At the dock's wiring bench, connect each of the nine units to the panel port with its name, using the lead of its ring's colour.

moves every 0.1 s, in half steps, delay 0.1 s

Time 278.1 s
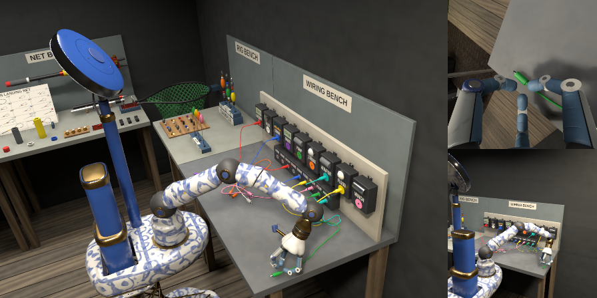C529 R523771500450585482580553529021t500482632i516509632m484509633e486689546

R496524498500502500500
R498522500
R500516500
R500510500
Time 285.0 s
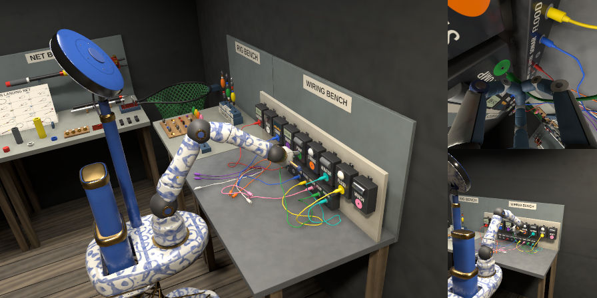C529 R553737636533558575409542508001t500491630i508501634m492500634e460664581

R510500504
R508500504
R508500502
R506500502
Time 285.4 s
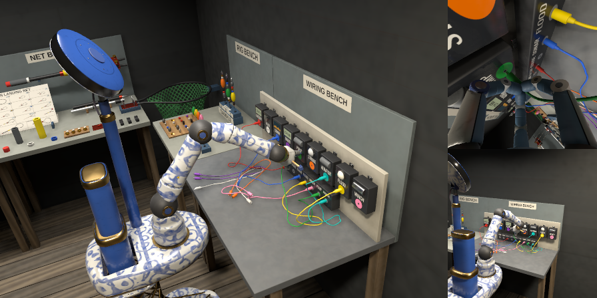C529 R555737637533558575409542508001t500491630i508501634m492500634e462665581

R506500502
R508498502
R510498503t500509494
R510500504i478491481
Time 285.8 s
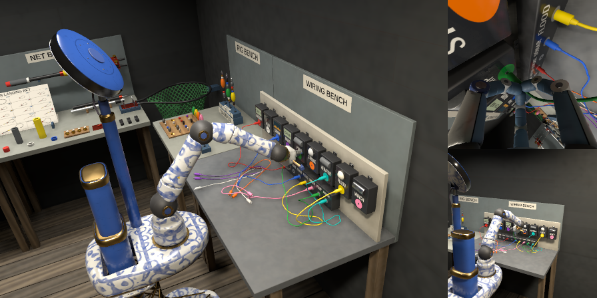C529 R557737637533558575409542508001t500491630i508501634m492501634e463666582

R510500504
R510500506
R512500507
R514500507
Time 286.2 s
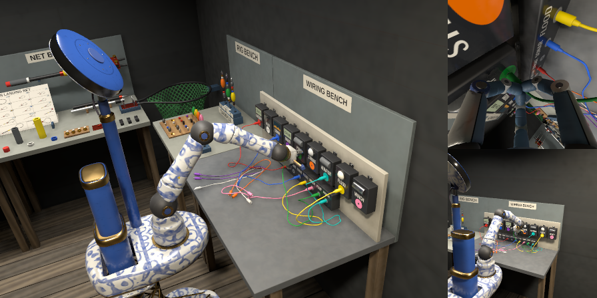C529 R557737637534558575409542509001t500492630i508501634m492501634e463666582

R512500507t500509494
R514500507
R516502509m523490480
R517502511
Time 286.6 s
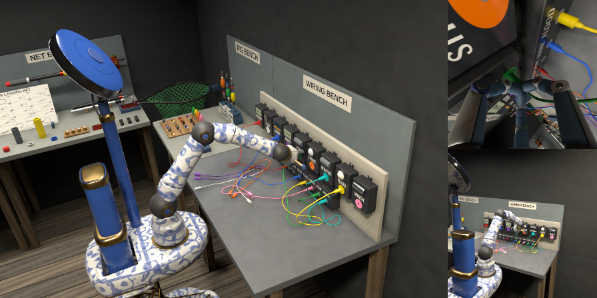C529 R558737637533558575409542508000t500493630i508503634m492502635e465667582

R519502513
R521502513
R504504504
R502504504
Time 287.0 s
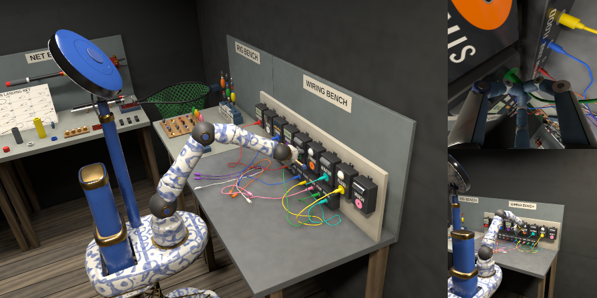C529 R559737637534558575410542509000t500494630i509503634m492503634e464667582

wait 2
Ri477489481
hold
R504502506
R502502506502500500500
R500502504
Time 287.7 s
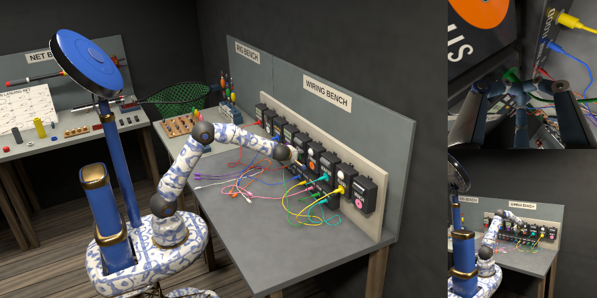C529 R558737637534557575410542509000t500493630i508502635m492502635e464667582

R498502504
R496502504i477490480
Rt500509493
hold
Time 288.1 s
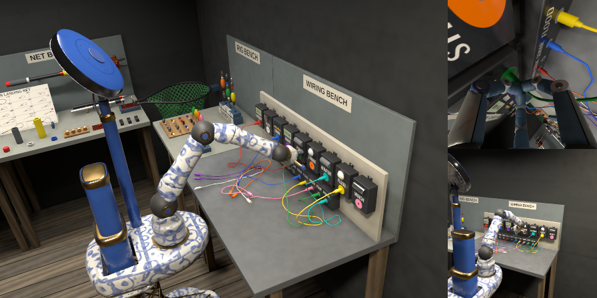C529 R558737638534557575410542509000t500492630i508501635m492501635e464666582

hold
Ri478491481m522491481
Rt500503497i486495488m514495488
Rt500495500i499503495m500503495
Rt500491502i507507498m493508498
Rt500491503i508508498m491509498
Rt500491504i508509500m491508500
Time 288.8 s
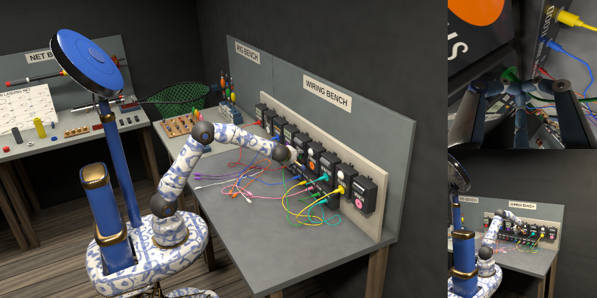C529 R558738638534557575410542509008t500487630i511504632m490505632e464666582

Rt500493503i504504500m496503500
Rt500494503i501501500
Rm501499501
hold
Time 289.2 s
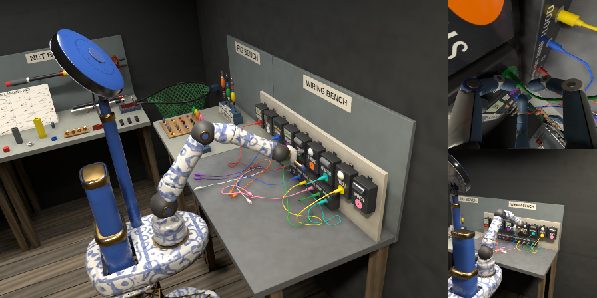C529 R558737638534557575410542509023t500480633i516510632m484510632e464666582

Rt500500501i499499501
hold
R500498496t500501500
R495492488t500502500
R485484477498498498500t500502499
R470480466491492490500t500502499
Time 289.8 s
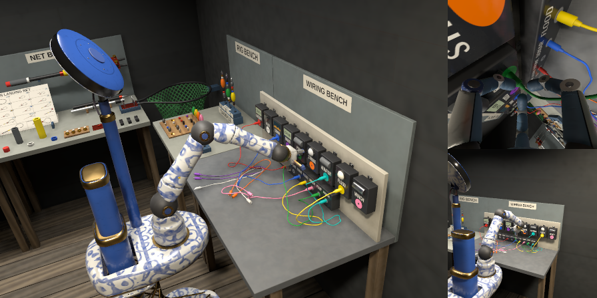C529 R557736636534557575410542509021t500480634i515509633m484509633e462665581

R458480464481482477500
R453490474468468462500
R457500488456458452500
R458506496453452448500
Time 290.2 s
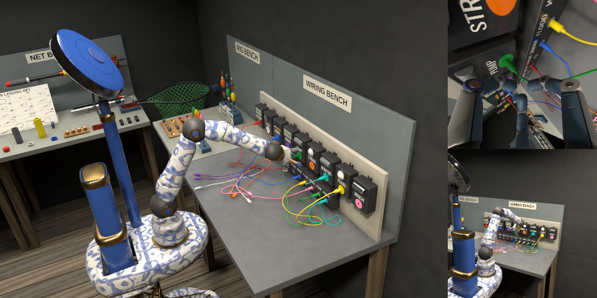C529 R549734630534561571418556491020t500482633i515509633m484509633e455660578

R460508498452448450500
R464510500450446451500
R466512502452446454500
R468512502452444456500
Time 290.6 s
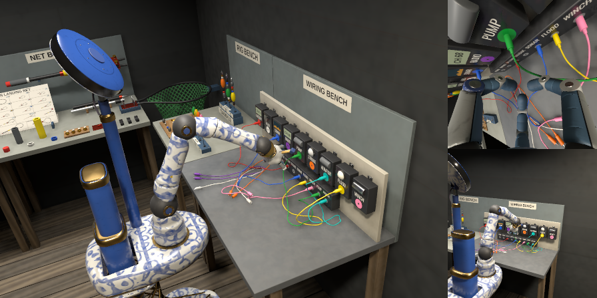C529 R541736629534572560456569442020t500482633i515509633m484509633e447656577

R468514502450440457500
R468514504450440461500
R470514504452440464500
R472514505452438466500
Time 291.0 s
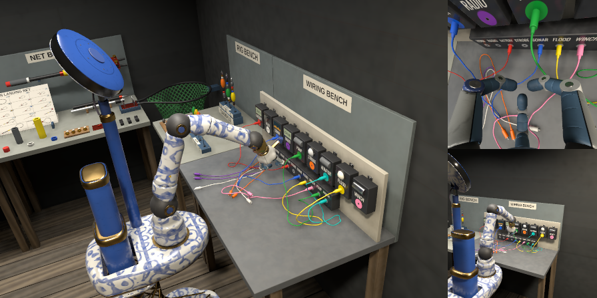C529 R534739629535581548509548413020t500482633i515509633m484509633e441654577

R472514505451436470500
R472514503451434474500
R472516503451432476500
R472516503451432478500
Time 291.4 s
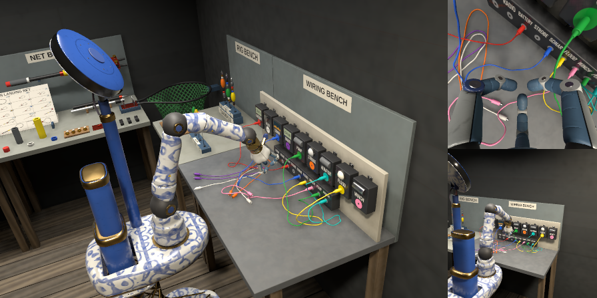C529 R527742630535588533564504423020t500482633i515509633m484509633e438653579

R474514503451432480500
R474514503451430481500
R474516503453430486500
R474514503452430490500
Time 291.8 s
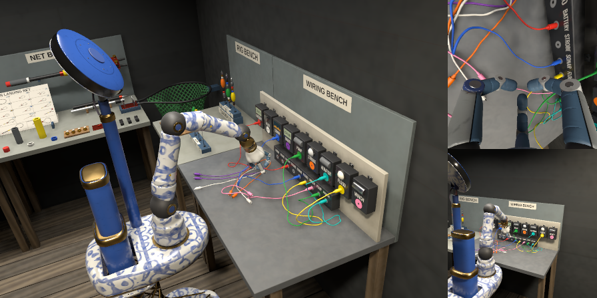C529 R521746630535592518591471470020t500482633i515509633m484509633e436653581

R476514503450428491500
R476516503452430494500
R476516503452430498500
R476516503452428502500
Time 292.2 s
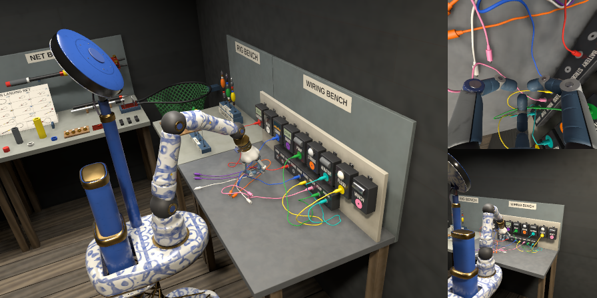C529 R516749630535594503589466532020t500482633i515509633m484509633e437654584

R476516503454428504500
R474518505454428508500
R474516505451428510500
R476518505453428512500
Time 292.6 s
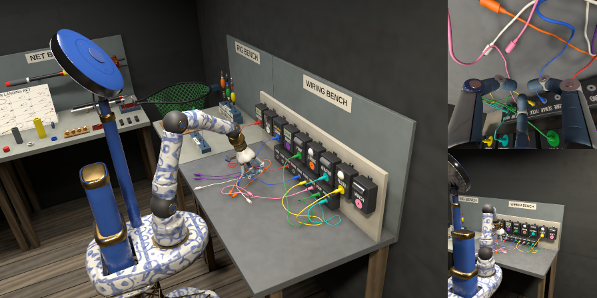C529 R511752630533594490563486577020t500482633i515509633m484509633e438655587

R476520505453428516500
R474524505453430520500
R476526507453432522500
R476528507455432524500
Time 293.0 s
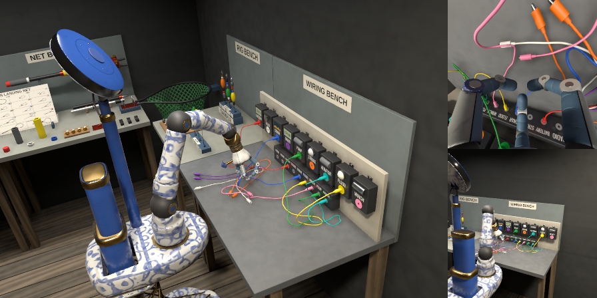C529 R506757631532591475513522597020t500482633i515509633m484509633e441658593

R478532505457434526500
R486536503461440526500
R492536504469454520500
R496532502481472513500
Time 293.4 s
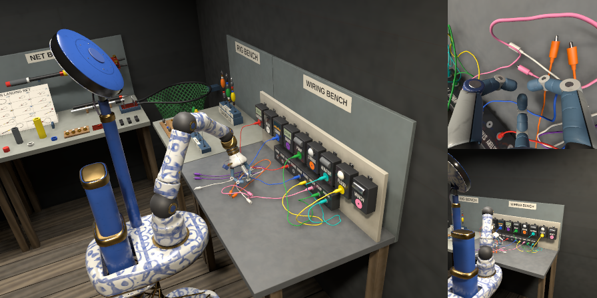C529 R501764632531586460458550576020t500482633i515509633m484509633e446664601

R498524500492488506500e503512518
R500512500
hold
R500500500
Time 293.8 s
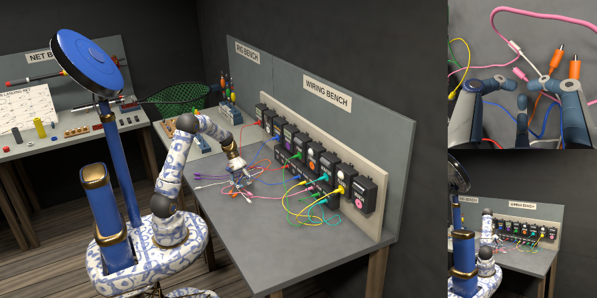C529 R501768632531585457450553568020t500482633i515509633m484509633e446666604

hold
R500500498
R502502494500502500500
R506508490
R509516486500504500500
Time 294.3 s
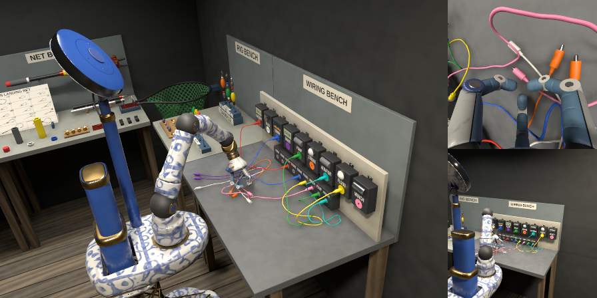C529 R502769631531585457450553569020t500482633i515509633m484509633e447666604

R509522484500504500500
R507524486
R502524492500502500500
R500522496
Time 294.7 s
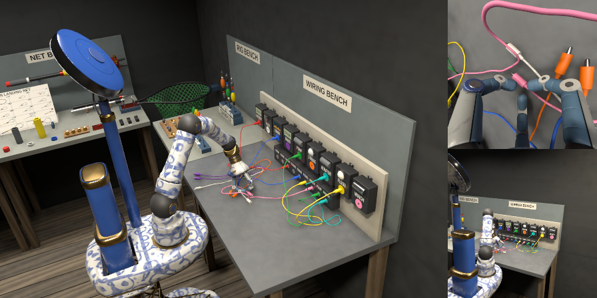C529 R503774628530585457452553570020t500482633i515509633m484509633e449668605

R500518498
R502512500
R502508500i501501500
hold
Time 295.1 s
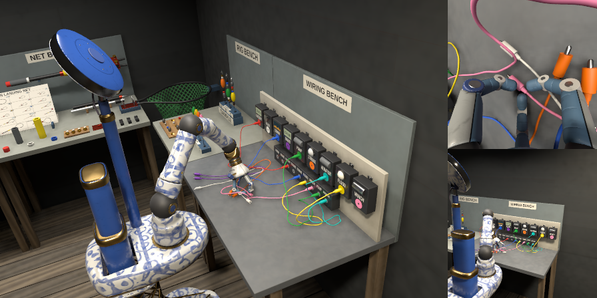C529 R503776628529585456452553570019t500481633i515507632m485508633e450669606

Ri501503501
Rt500501500m499501500
hold
Rt500501500i497501501m503499500
Rt500500501i496500501m504498500
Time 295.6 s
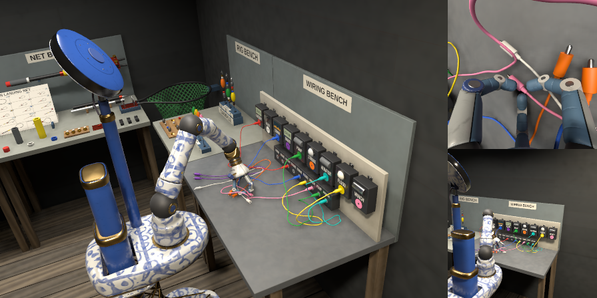C529 R503776628529585457452552570019t500481632i515507632m485508632e450669606

Rt500500501i496499501
Rt500500501i496499500m504498500
Rt500501500i495499500m504498500
Ri495499500m504498500
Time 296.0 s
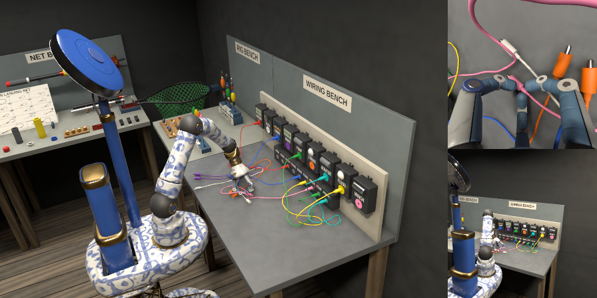C529 R503776628529585456452553570015t500481633i513506632m488506632e450669606

Rm500501500
Ri495499500m499501500
Rt500500501
Rt500503499i496499498m505497498
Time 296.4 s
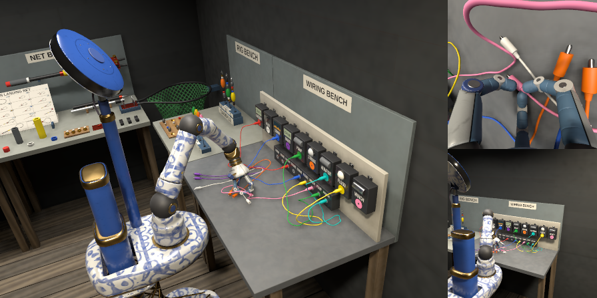C529 R503776628530585456452553570011t500481632i509504633m489506633e450669606

Rt500504499i495499497m506497497
R502506498
Rt500504499
Ri495499497
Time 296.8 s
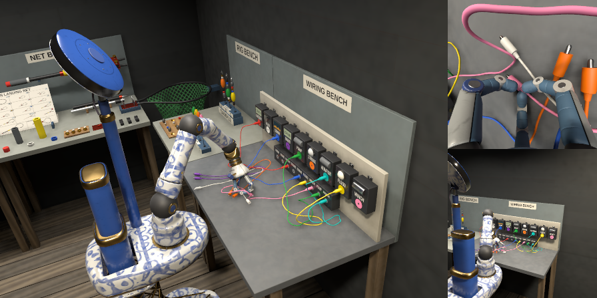C529 R503776628530585456452553570009t500483631i508503632m490505633e449669606

hold
hold
hold
hold
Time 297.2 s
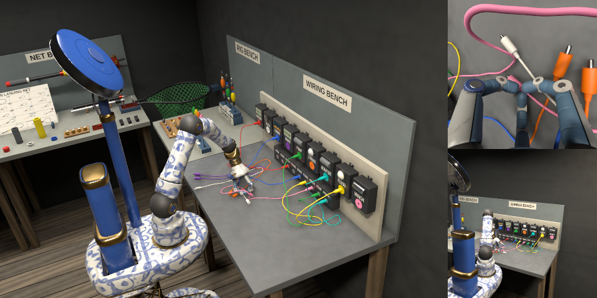C529 R503776628530585456452553570007t500485630i508503632m490505632e449669606

hold
hold
hold
hold
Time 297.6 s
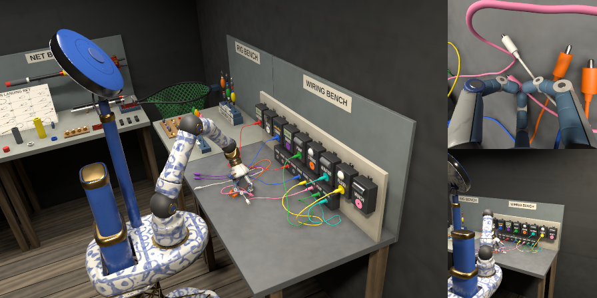C529 R503776628530585456452553570007t500485630i508503632m490505632e450669606

R502492498
R502476498
R504448494500494500500i494498497m506497497
R509424486496488500500t500502500i493498496m507497496
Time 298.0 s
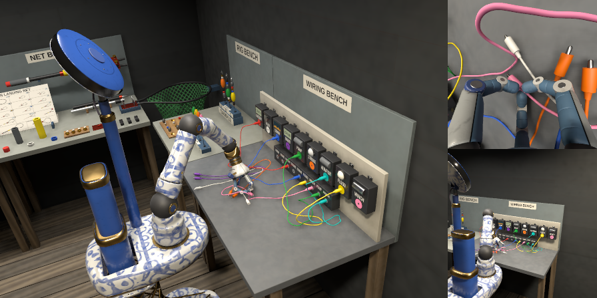C529 R503774628530585456452553570007t500486630i508503632m490505632e449668605

R524414463492480502500i492497495m508497495
R541418442490474501500t500503499i491497494m509496494
R556436421488468501500t500503499m510496494
R565456407486464503500t500504499i490496493m511495493
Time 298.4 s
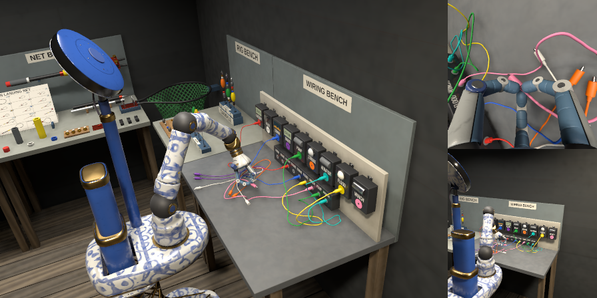C529 R510756619536583458441556558005t500487630i508503633m491504633e443658591

R565472401482464503500i489496492
R563478399480462501500t500503499i487496491m512496492
R561482399478460501500t500503499i486496491m513495491
R561484397478460501500t500504498i485495490m514495490
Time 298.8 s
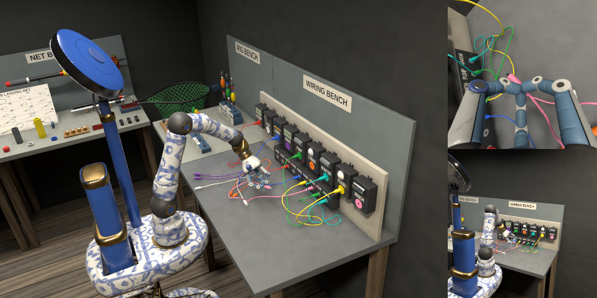C529 R524749597546579459426560532002t500490629i509501633m491502633e441655581

R559484397476460501500i485495489m515495490
R559484395474460501500t500505497i484495488m516494488
R559484397472460501500t500506497i483494487
R561484399470462500500m517494487
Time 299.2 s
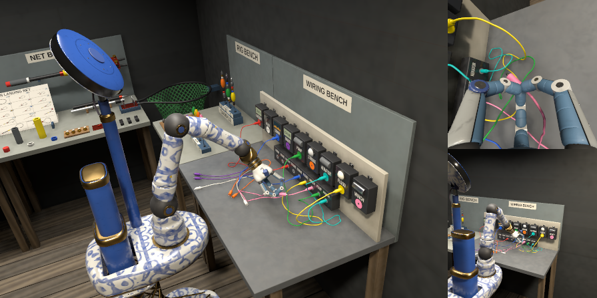C529 R535746578555573460421561502002t500491629i508501633m491502633e440653575

R565484399470464498500t500507496i481493485m518493486
R569484403470464498500m519493485
R573484408470466500500t500508495i480493484m519492484
R579484410470468498500i479492483m520492483
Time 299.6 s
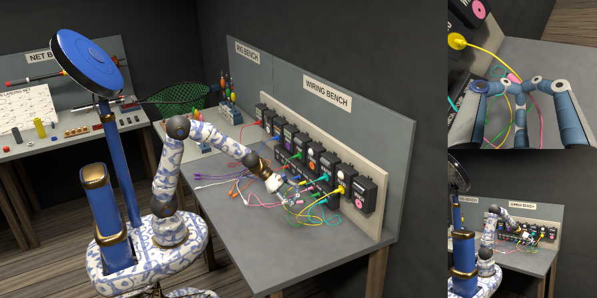C529 R549743556565565461424557468001t500491630i508501634m492501634e443653571

R588484416470470498500t500509494i478492482
R594484427472474499500m521491482
R603486445474478499500
R606488467476480497500
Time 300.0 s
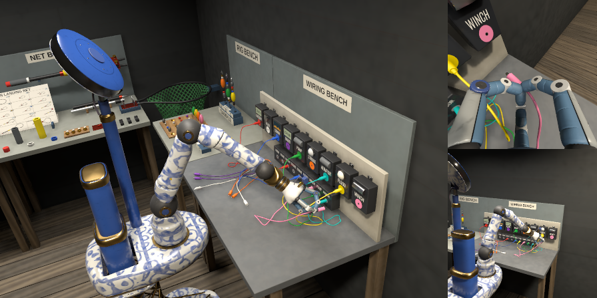C529 R570739537574557463435545439001t500491630i508501634m492501634e458660569

R596492495484486497500
R579494514492492498500
R553496519496496498500
R533498516
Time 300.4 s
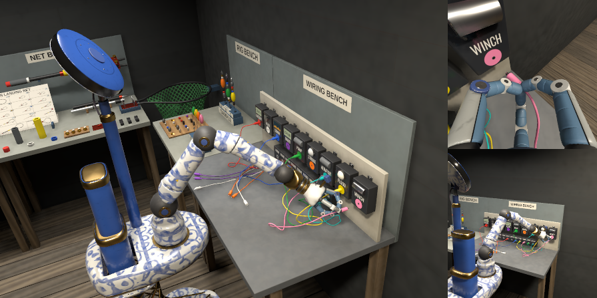C529 R588738535577553464441538429001t500491630i508501634m492501634e469668569

R518498509
hold
hold
Rt500509494
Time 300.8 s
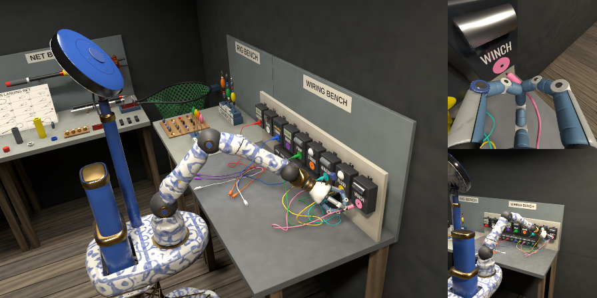C529 R591738537577552464441538428001t500491630i508501634m492501634e470669569

hold
hold
Ri478491481
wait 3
R502498500
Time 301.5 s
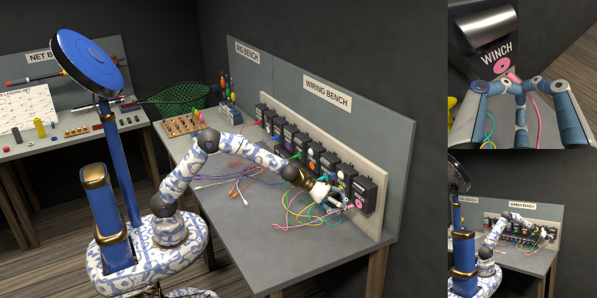C529 R591738537578552464442538428001t500491630i508501634m492501634e470669569

R506498500
R510498501
R510498501500502498500
R508498502
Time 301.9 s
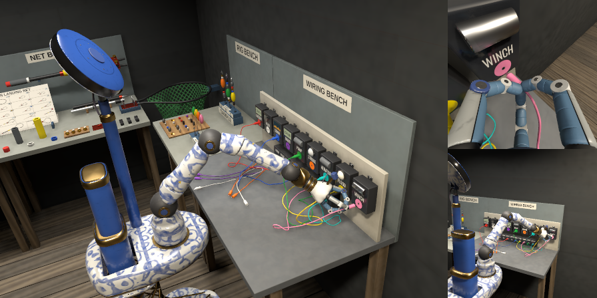C529 R593738537578552464441539429001t500491630i508501634m492501634e471670568

R508498502
R508498502
R510498503
R510498503
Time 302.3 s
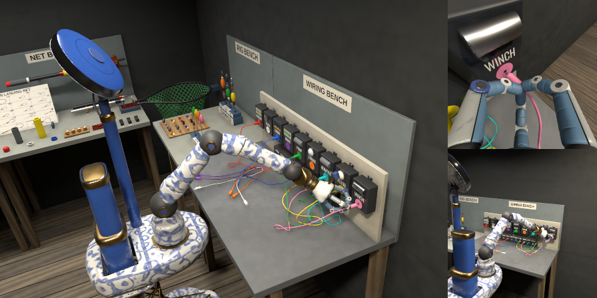C529 R595737537578552464441539429001t500491630i508501634m492501634e472670568

R508500502
R508500504
R510500506t500509494
R512500507
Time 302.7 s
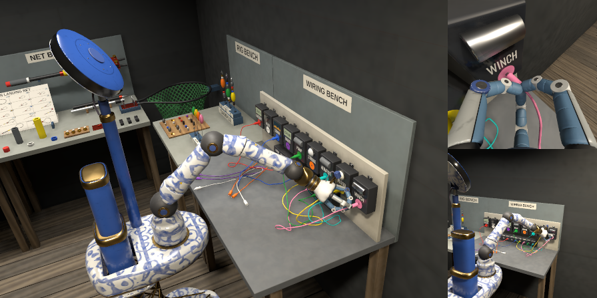C529 R596737538578552464441539429001t500492630i508501634m492502634e474671568

R514500507t500509494
R514500507
R516502507
R514500507
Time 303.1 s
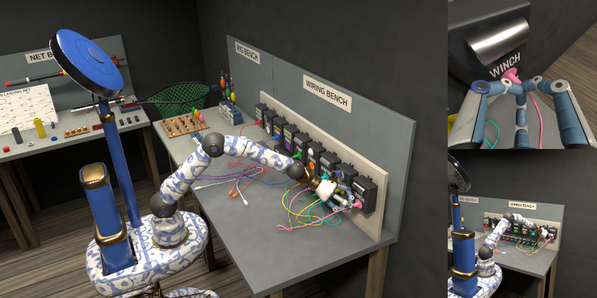C529 R597737538577552463441539429000t500492630i508502634m492502634e475672567

R518502507m521490481
R520502509i477490480
R524502509t500508494
R526502509
